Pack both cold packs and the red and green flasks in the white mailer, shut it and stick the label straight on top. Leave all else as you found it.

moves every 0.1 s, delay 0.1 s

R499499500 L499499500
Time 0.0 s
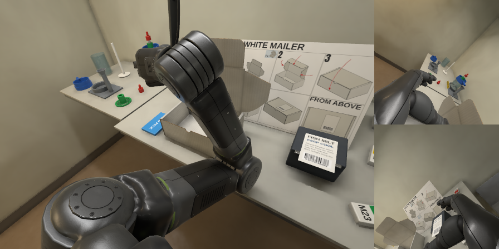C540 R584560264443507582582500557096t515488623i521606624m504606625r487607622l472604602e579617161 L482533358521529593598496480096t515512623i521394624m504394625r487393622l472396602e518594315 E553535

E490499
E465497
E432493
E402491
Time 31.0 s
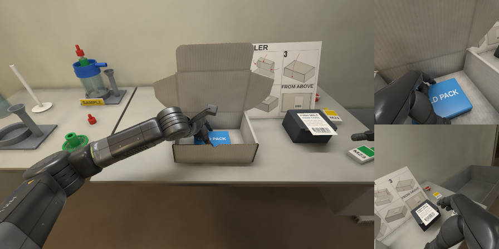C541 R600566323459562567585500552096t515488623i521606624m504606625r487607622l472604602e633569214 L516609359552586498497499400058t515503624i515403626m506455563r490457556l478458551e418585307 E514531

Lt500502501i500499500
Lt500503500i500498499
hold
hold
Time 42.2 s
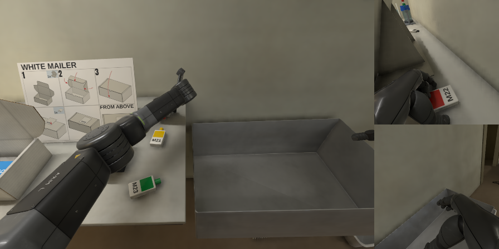C541 R600566322459562567585500552096t515488623i521606624m504606625r487607622l472604602e633569214 L469612409504586551600500493047t515496625i515411626m506456574r490460566l478461560e449572316 E514531

Lt500497500i500504500
hold
Li500504500
Lt499497500i500504500
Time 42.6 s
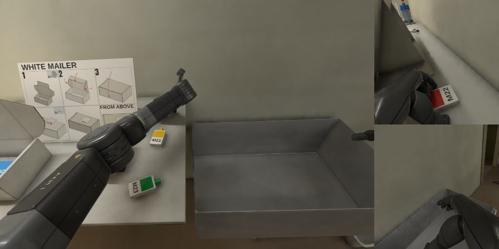C541 R600566323459562567585500552096t515488623i521606624m504606625r487607622l472604602e633569214 L469612409504586551600500493043t516494625i515416626m506456574r490460566l478461560e449572316 E514531

Lt499497500i500504500
Li500504500
Lt499497500i500505500
Lt499497500i500505500
Lt499497500i500505500
Lt499497500i500505500
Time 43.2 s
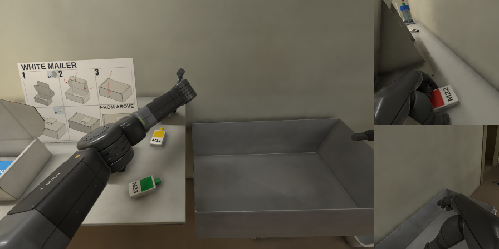C541 R600566323459562567585500552096t515488623i521606624m504606625r487607622l472604602e633569214 L469612409504586551600500493038t516492625i515421626m506456574r490460566l478461560e449572316 E514531

Lt499496500i500505500
Li500505500
Lt500496500i500506500
Lt499496500i499506500
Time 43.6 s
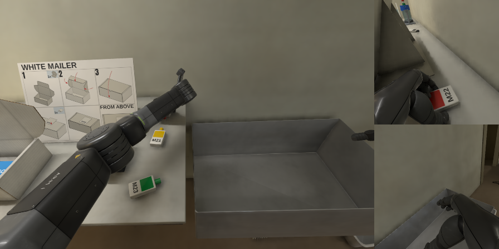C541 R600566323459562567585500552096t515488623i521606624m504606625r487607622l472604602e633569214 L469612409504586551600500493033t516490625i515427626m506456574r490460566l478461560e449572316 E514531

Lt499495500i499506500
Lt499495500i500506500
Lt499499499i500503499
Lt500493499i501509498m500500499r500500499l501500499
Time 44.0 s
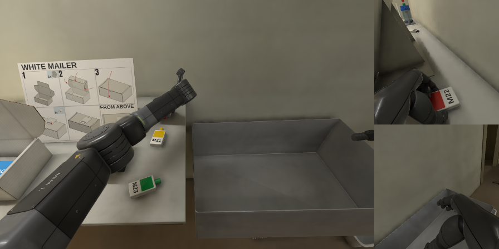C541 R600566323459562567585500552096t515488623i521606624m504606625r487607622l472604602e633569214 L469612409503586551600500493029t515487625i515430626m506456574r490460566l478461560e449572316 E514531

L500500499t501486498i502515496m500500497r500500497l501500497
Lt501481498i502518495
Lm500500497r500500497l501500497
Lm500500497r500500497l501500497
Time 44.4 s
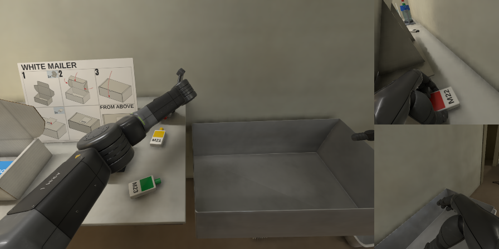C541 R600566323459562567585500552096t515488623i521606624m504606625r487607622l472604602e633569214 L469612409504586551600500493027t516486624i515432625m506456571r490460563l479461557e449572316 E514531

Lt501481497i503518495m500500497
Lm500500497r500500497l500500498
Lm500500497r500500497l500500498
R502501499500498499500t500502501i500498501m500497500r500497500l500498501 L499497499t500489499i501512498m500500497l500500498
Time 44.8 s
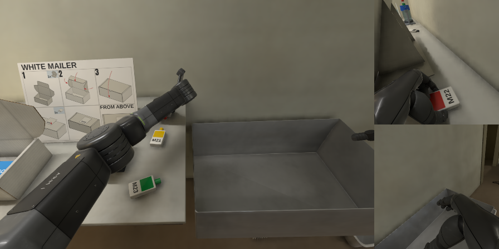C541 R600566323459562567585500552096t515488623i521606624m504606625r487607622l472604602e633569214 L469612409504586551600500493027t516486624i515431625m506456567r490460559l479461554e449572316 E514531

R515509500498489497500t500504501m500499500 L499482499t500492499i501509498m500500497r500499498l500499498
R529518500496480494500t500502501m500498500r500498500 L500464498501501500500
R537520498497476493500t500504501i500498501r500497500l500498501 L505456489501507500500m500499498
R538520498498476493500t500508502i500496501m500498500r500494500l500496502 L509460479500515500500t500490499i501509498r499499499l500499500e464492501
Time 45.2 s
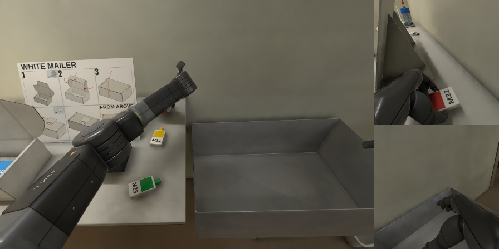C541 R609573322448567553570498571096t515491624i521604625m504604625r488603622l472602603e634563204 L470601407506586551599500489028t515487624i515432626m506456564r490459558l479460552e445569317 E514531

R536519499497477492500t500505500i500495500m500496500r500497500l500500501 L512468472500521500500t501488499i501510498
R536520500497477492500t500503500i500498500m500495500r500497500l500500501 L515476467500526500500t501486498i501512497r500499499l500499499
R536521500497476492500i500502499m500495500r500496500 L518481462499529500500t501485498i502514496r500499499l500499499
R537522500497475492500t500501500i500503498m500495500l500497502 L520479460499531500500t501483498i502516496
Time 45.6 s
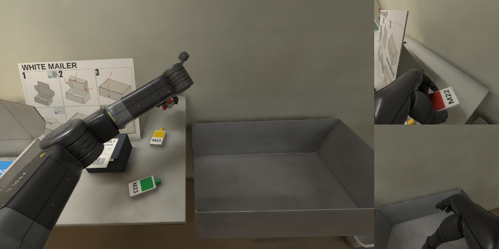C541 R625583322441575531542496591085t515497625i521595627m504599625r488598622l472600604e634568209 L478590394523586547590501456028t515486624i515431626m506455563r490458557l478459551e427569315 E514531

R537522500497474491500t500505499i500498498m500495500r500495500l500495503 L520478459499531499500t501482497i502518495r500498499e466497492
R537523500497474491500t500500499i500497498m500495500r500496500 L519478459499532499500t501481497i502518495m500500499e469495491
R532521500497477492500t500502499i500509497m500495500r500495500l501493503 L515480463500528500500i503518495e474495492
R525517499497481493500t500504500m500495500 L512483469500523500500
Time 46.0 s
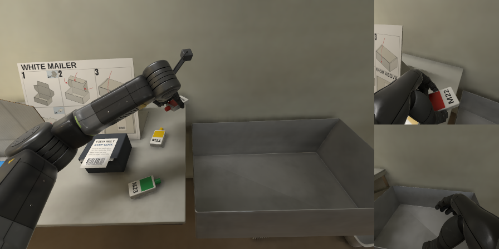C541 R640592321443582507507497600079t515499624i521594626m504593625r488592622l472593608e630574229 L486581377540586533563501422027t515486624i515432625m506455563r490457556l478458551e414567312 E514531

R522515499497484493500i500509499 L510486474499520499500
R518510499498487494500i500494501m500499500 L510484474499521499500
R509505499499492497500t499500500i500495501m500499500 L511481467500525500500
Rt500501500i500493500 L513477461500529500500t501483498i502516496
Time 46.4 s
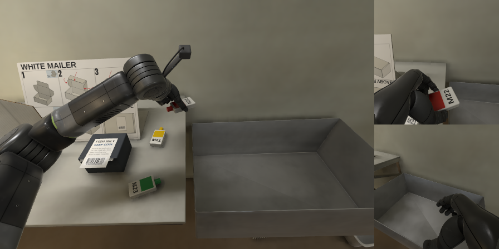C541 R648597320448585494488499599076t515503625i521599625m504590625r488590622l473591608e627569242 L491576366547586521540500408027t515486624i515432625m506455562r490457556l478458551e410566309 E514531

R500499498i500496500 L514475458500531499500t501481497i502518495e485492493
Ri500496500 L515476458499531499500
Ri500495500 L515476459499531500500i503518495
L514479464500528500500
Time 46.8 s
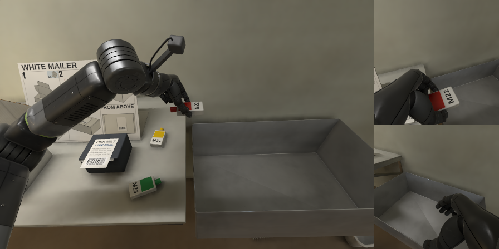C541 R648598320448585494487500599072t515504625i521593625m504589625r488590622l473591608e626568245 L499565346551586496491500400027t515486624i514432625m506455562r490457556l478458551e404563307 E514531

Rt500503500i500499500m500499500 L508487479500517499500
Rt500499500i500499500m500501500 Lt501482497
Rt500499500m500501500 L499498499t501484498i503516496
Rt500499500m500501500 Lt501490499i502511498
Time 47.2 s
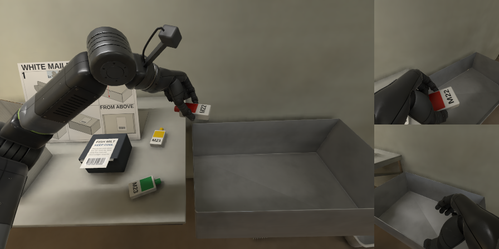C541 R648598321448585494487500599071t515504625i521590625m504590625r488590622l473591608e626568245 L501562341550586488477500403027t515486624i515432626m506455562r490457556l478458551e404562307 E514531

Lt500491499i501509498
Rm500499500 Lm500500501 B499502500
Lr500500501 B497507502
Ll500500501 B495514503
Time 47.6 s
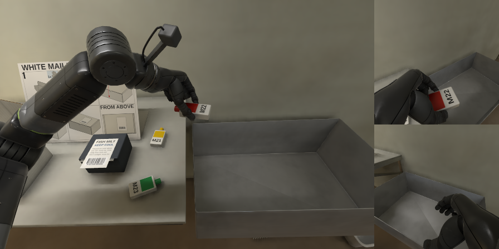C541 R648598320448585494487500599070t515504625i521590625m504589625r488590622l473591608e625568245 L501562341550586488477500403028t515486624i515431626m506455563r490457556l478458551e403562307 E514531

R496497499500500499500 B492521505
B490527506
B488533508
B485539509
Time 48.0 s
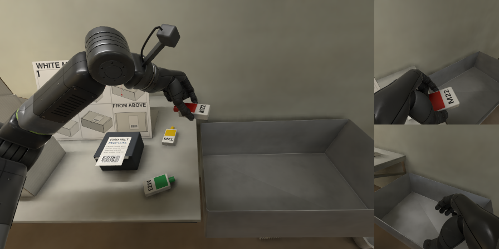C541 R648598321449586494487500599070t515504625i521590625m504589625r488590622l473591608e626568245 L500562341550586488477500403028t515486624i515431626m506455563r490457557l478458552e403562307 E514531

B483544510
B482548511
B480553513
B478556514
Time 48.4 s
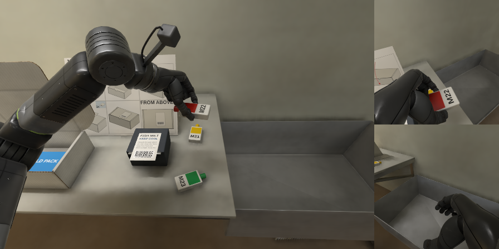C541 R648598320449586494487500599070t515504625i521590625m504589625r488590622l473591608e626568245 L500562341550586488477500403028t515486624i515431626m506455563r490457557l478458552e403562307 E514531

B477559514
L499499499 B475563515
B474565515
B474566516
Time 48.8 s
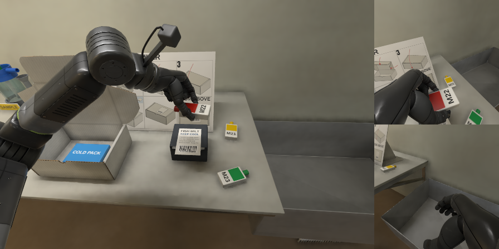C541 R648598320449586493487500599070t515504625i521590625m504589625r488590622l473591608e626568245 L500562341550586488477500403028t515486624i515431626m506455563r490457557l478458552e403562307 E514531

B475566516
B474567516
B475565515
B475566515
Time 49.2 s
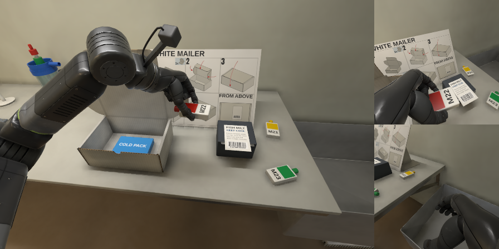C541 R648598320449586493487500599070t515504625i521590625m504589625r488590622l473591608e626568245 L501562341550586488477500403028t515486624i515431626m506455563r490457557l478458552e404562307 E514531

B476562515
B476561514
B478557513
B479554513
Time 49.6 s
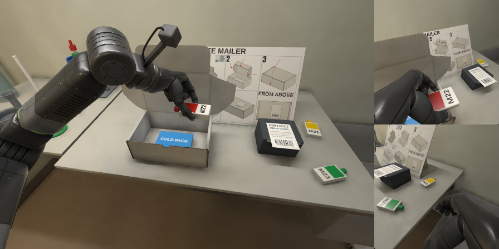C541 R648598320449586494487500599070t515504625i521590625m504589625r488590622l473591608e630568245 L501562341550586488477500403028t515486624i515431626m506455563r490457557l478458552e408562308 E514531

B481548512
B483544510
B485540509
B488533508
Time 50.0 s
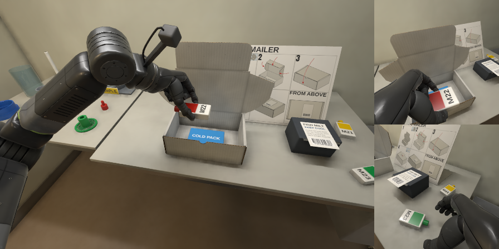C541 R649598321449586494487500599070t515504625i521590625m504589625r488590622l473591608e627568245 L501562341551585488477500403028t515486624i515431626m506455563r490457557l478458552e405562307 E514531

B490528507
B492521505
B494515503
B497508502
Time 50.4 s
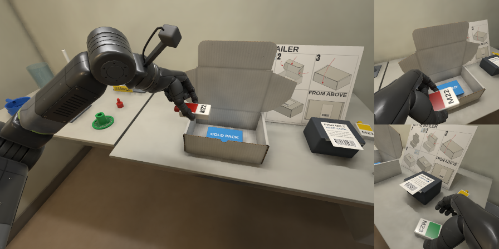C541 R649598321449586493487500599070t515504625i521590625m504589625r488590622l473591608e627568245 L501562341551585488477500403028t515486624i515431626m506455563r490457557l478458552e405562307 E514531

hold
hold
hold
hold
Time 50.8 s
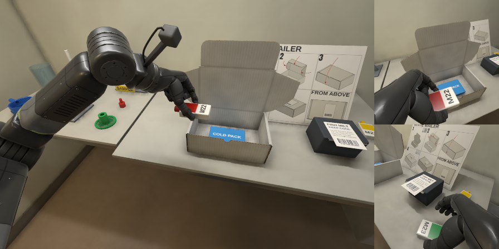C541 R648598321449586493487500599070t515504625i521590625m504589625r488590622l473591608e626568245 L501562341550586488477500403028t515486624i515431626m506455563r490457557l478458552e404562307 E514531

hold
hold
hold
hold
L517512512
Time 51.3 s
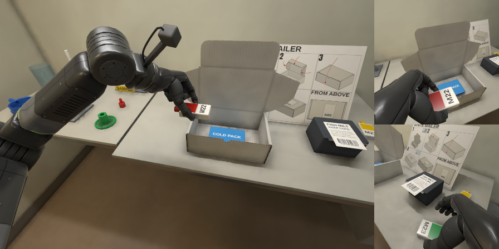C541 R648598320449586494487500599070t515504625i521590625m504589625r488590622l473591608e626568245 L501562341550586488477500403028t515486624i515431626m506455563r490457557l478458552e404562307 E514531

L536524525
L545532531t501490499i501510497
L545531531t501488499i501512497
L542533530t501486499i502514497r499500499l501500499
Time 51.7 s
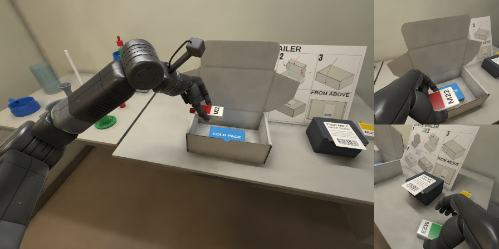C541 R648598321449586493487500599070t515504625i521590625m504589625r488590622l473591608e626568245 L515572351550586487476499403028t515486624i514431625m506455563r490457557l478458552e419567313 E514531

L538537527t501484498i502515496
L526542520t502483498i503517496m500500499e524517502
L514545513t501481497i503519495e511519498
L504543507
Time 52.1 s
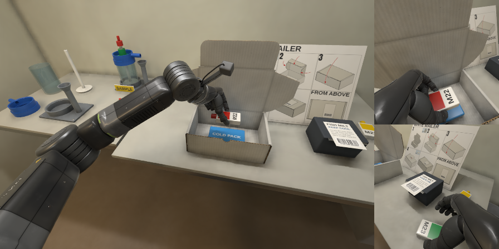C541 R648598320449586494487500599070t515504625i521590625m504589625r488590622l473591608e626568244 L529589361550586487476499403028t516486624i515432625m506455563r489457556l478458551e429574314 E514531

L500538504
L499529502t501483498i503515496
L499520500t500490499i501510498
L499509499t500497500i500503500
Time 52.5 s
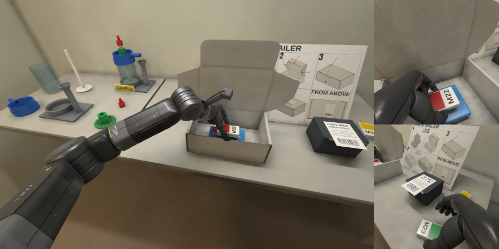C541 R648598320449586494487500599070t515504625i521590625m504589625r488590622l473591608e626568244 L530603363550586488477500403028t516486624i515432626m506455562r489457556l478458551e429581312 E514531

Lt500501500i499500500
Lt500501500i500499500
Lt500501500i500498500
Lt500502500i500497500
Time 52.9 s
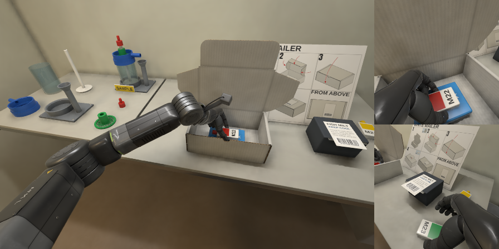C541 R648598320449586494487500599070t515504625i521590625m504589625r488590622l473591608e626568245 L530605363550586488477500403030t515489625i514431626m506455562r489457556l478458551e429582312 E514531

Lt500505500i500492500m500500502r500501501l500501501
Lt500509499i500482499m500501506r500500503
Lt500505500i501481499m500501509r500501504l501502505
Lt500501500i501484498m500501507r501503505l501501504
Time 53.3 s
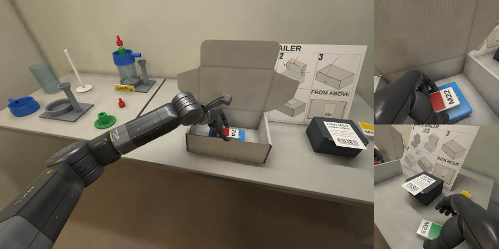C541 R648598320449586494487500599070t515504625i521590625m504589625r488590622l473591608e626568245 L530605363550586488477500403042t515495624i515419625m506456566r490457558l478459552e429582312 E514531

L499499499t499496500i500495499m500500505r500502506
Lt500495500i500504501m500500503l501502503
Lt500495500r500499503l501501503
Lt500496500i500505501r500500502
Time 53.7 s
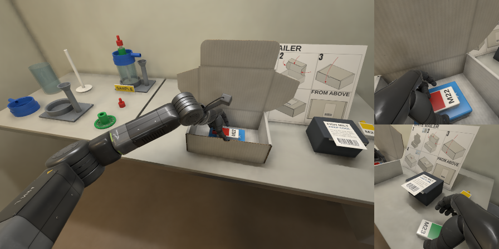C541 R648598320449586494487500599070t515504625i521590625m504589625r488590622l473591608e626568245 L530605363550586488477500403044t515493624i515412625m506457573r490460564l479461557e429582312 E514531

Lt500497500m500500501l500500501
Lt500494500i500505500l500499501
Lt500488500i500512500m500500497r500500498l500499499 E492500
Lt501483499i501517499r500500497l501500497 E469500
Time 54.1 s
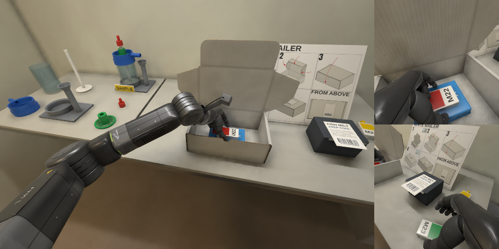C541 R648598321449586493487500599070t515504625i521590625m504589625r488590622l473591608e626568245 L530605363550586488477500403039t515490624i515417626m506457574r490460566l479461559e429582312 E514531

Ll501500497 E441500
Lt501486498i501512498m500500497r500500497 E423500
Lt501483497i501516497m500500497r500500497l500500498 E425500
Lt501482497m500500497l500500498 E447500
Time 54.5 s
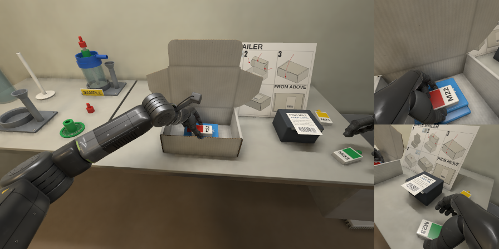C541 R622598353452586482464500593070t515504625i521590625m504589625r488590622l473591608e618568274 L497605366552586500501500400025t515481624i516426625m507457570r490460562l479461555e411581293 E500531

Li501517496m500500497r500500497l500500498
Lt501482496m500500497l500499498
Lm500500497r500499497
hold
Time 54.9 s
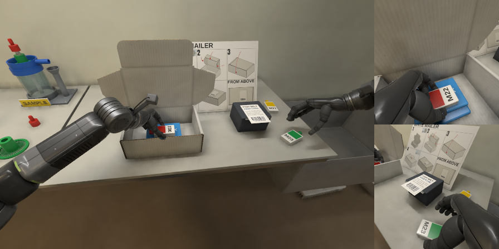C541 R604598369455586475452500587070t515504625i521590625m504589625r488590622l473591608e611568290 L478605365551586507514500401024t515481624i515427625m507456565r490460559l479460553e403581280 E492531

Lm500499498l500499499
Lr500499499l500499499
hold
Rt500498500i500501500m500496499r500499500
Rt500494500i498507500m500482492r500486498l500495501 Lm500499499r499499499l500499499
Rt500488500i496511500m501461473r501460482l503471500
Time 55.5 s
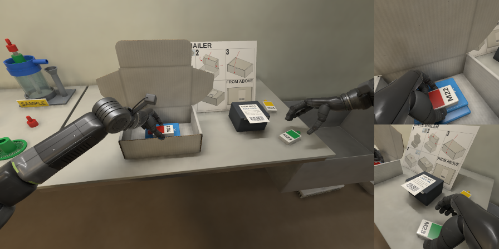C541 R604598369455586475451500587070t515502625i520592625m504583623r488587621l473590609e611568290 L478605365551586508514500401025t515481624i515427625m507455563r490458557l478459551e403581280 E492531

Rt500488499i495511499m502461459r502452457l507449480
Rt500490498m503476463r502468451l506455456
Ri498504498r501489464l503479453
Rm500497492l499499473
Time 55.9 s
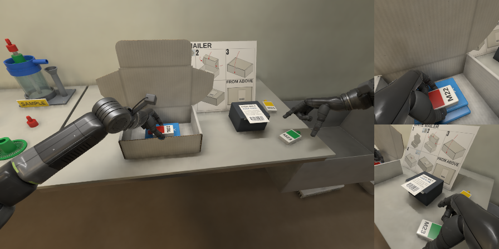C541 R604598369455586475451500587069t515490624i515603625m506544582r490540575l479537578e611568290 L478605365551586508514500401025t515481624i515427625m506455563r490458556l478458551e403581280 E492531

Rm500499494r500500495l500502493
Rm500500496l501500498
Ri500501500l501500498 Lt500490499i501508499m500500498r500499498l500499499
Lt499499500i500499500m500500499r500499499l501500500
Lm500501504r500501503l501502503
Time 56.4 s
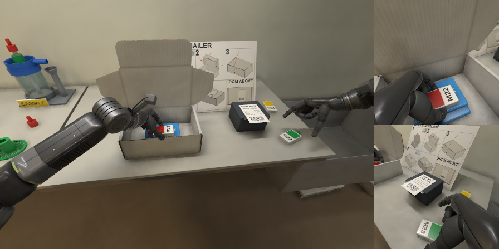C541 R604598369455586475451500587072t515488623i515606623m506543575r490540566l479539560e611568290 L478605365551586508514500401027t515482624i515426625m507455561r490457555l478457550e403582280 E492531

Lt500499500m500502507r500502506l501503505
Lm500502508r500502507l501502506
Lm500501506r500501505
Lm500500504r500500503l500500503
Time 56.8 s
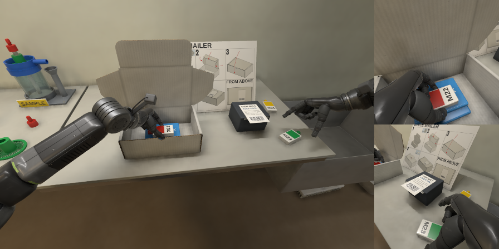C541 R604598369455586475451500587071t515488623i515606623m506543575r490540566l479539560e611568290 L478605365551586508514500401027t515482625i515425625m507457569r490459562l479460556e403581280 E492531

Lr500500502
hold
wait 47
R497512498t500510501i500488502
R495525499t500513501i500486502
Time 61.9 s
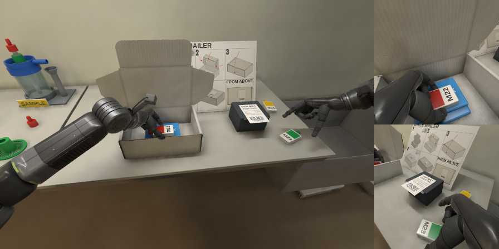C541 R604598369455586475451500587071t515488623i515606623m506543575r490540566l479539560e611569290 L478605365551586508514500401027t515482625i515425625m506457572r490459564l478460558e403581280 E492531

R495528499t500514501i500490501
R496522499t500507500i500494500 Lm500500501l501500501
R497517498t500504500i500496500l500500499
R498512498t500509501i500490501m500500498r500500498l500501498
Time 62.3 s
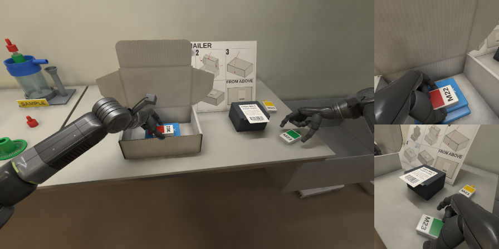C541 R602609369455586475451500587049t515503624i515591625m506543575r490540566l479539560e610574289 L478605365551586508514500401027t515482625i515425625m506457572r490459564l479460558e403581280 E492531

R499506499t500501500i500499500m500500499r501500500l500500499
R500501499t500499500r500500501
Rm500500501r500500501
Rt500502500i500497500
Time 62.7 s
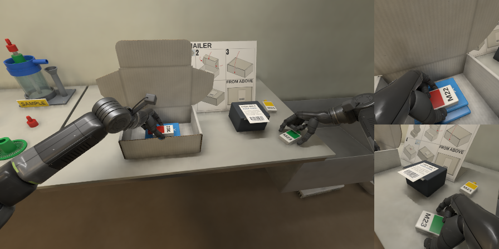C541 R602612369455586475451500587046t515505624i515589625m506543573r490540566l479539559e610574289 L478605365551586508514500401027t515482625i515425625m506457573r490459564l479460559e403581280 E492531

Rt500505500i500494500
hold
Rt500504500i500495500
Rt500504500i500495500
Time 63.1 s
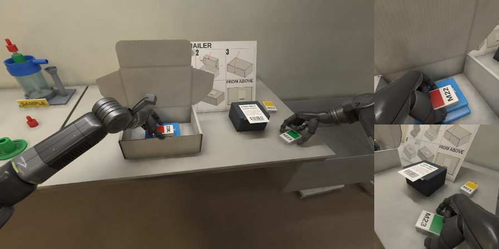C541 R602612369455586475451500587040t515509624i515584625m506544574r490540566l478539559e610574289 L478605365551586508514500401027t515482625i515425625m506457573r490459564l479460559e403581280 E492531

Rt500504500i500495500
Rt500504500i500495500
Rt500504500i500495500
Rt500504500i500495500
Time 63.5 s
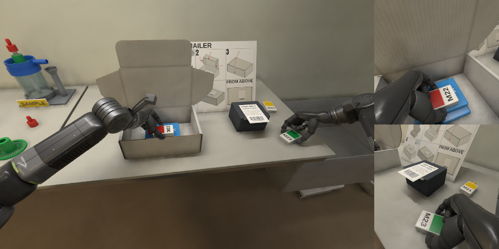C541 R602612369455586475451500587032t515514624i515577625m506544574r490540566l478539559e610574289 L478605365551586508514500401027t515482625i515425625m506457573r490459564l479460559e403581280 E492531

Rt500504500i500495500
Rt500504500i500495500
Rt500502500i500498500
Rt501508499i501492499m500500498r500501498l500500499
Rt501515498i502485497m500500497r500500497l501500497
Rt501517497i502483496m500500497r500500497
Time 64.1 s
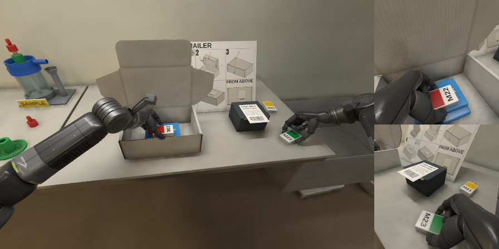C541 R602612369455586475451500587026t515517624i515573626m506544572r490540564l478539558e610574289 L478605365551586508514500401027t515482625i515425625m506457573r490459564l479460559e403581280 E492531

Rt501519496i502482495m500500497r500500497l501501497
Rm500500497r500500497l501501497
Ri502482496m500500497r500500497
Rm500500497r500500497l500500498
hold
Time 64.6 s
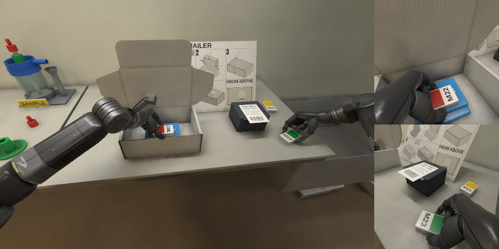C541 R602612369455586475451500587025t515518624i515573625m506544568r490540560l479540554e610574289 L478605365551586508514500401027t515482625i515425625m506457573r490459564l479460559e403581280 E492531

Rm500500497r500501497l500501498
hold
R498498498m500500497
hold
Rm500501498r499501499l500501499
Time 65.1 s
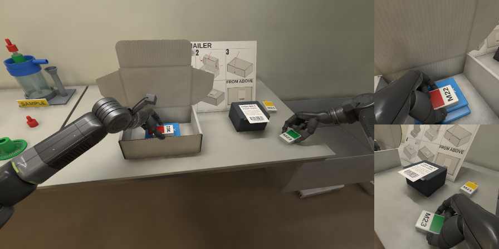C541 R602612368455586475451500587025t515518624i515573625m506544564r490541557l479541552e610574289 L478605365551586508514500401027t515482625i515425625m506457573r490459564l479460559e403581280 E492531

R499498499
hold
Rt502518497r500502499
R499489498 L500490499
R499472498 L500473498
